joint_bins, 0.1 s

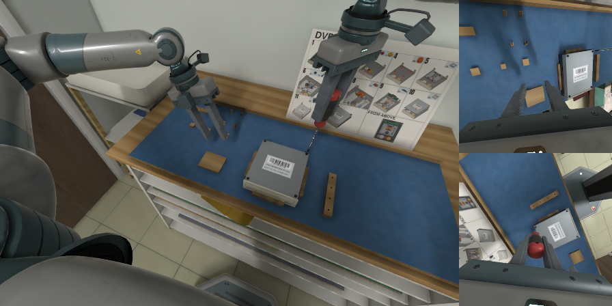R joints 115 18 -100 97 -66 87 22, 566 -28 202, -1 -1 -100, -80 60 0, 31. L joints 93 63 -91 120 -75 71 54, 506 238 79, -1 -40 -92, -2 -92 40, 50. Torso joints 589. Camera 126 32 510, 59 25 -77, 39 -92 0

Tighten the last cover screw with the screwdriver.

125 128 133 129 125 132 87 45 128 128 128 128 128 128 128 100 128
